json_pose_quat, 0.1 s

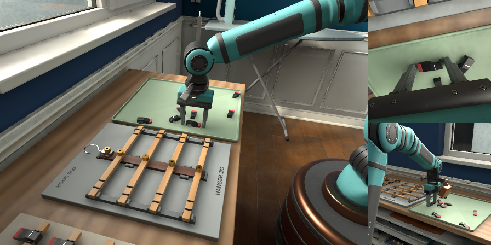R 768 72 17, 0 0 -100, 100 -7 0, 62. Base. Camera 738 764 467, 7 -83 -55, -99 -12 4
{"arm": {"position": [0.768, 0.072, 0.017], "rotation": [0.001, 0.732, 0.682, 0.000], "gripper": 0.062}, "base": [0.000, 0.000, 0.000]}

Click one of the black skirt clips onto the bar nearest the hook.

{"arm": {"position": [0.767, 0.071, 0.018], "gripper": 0.022}}
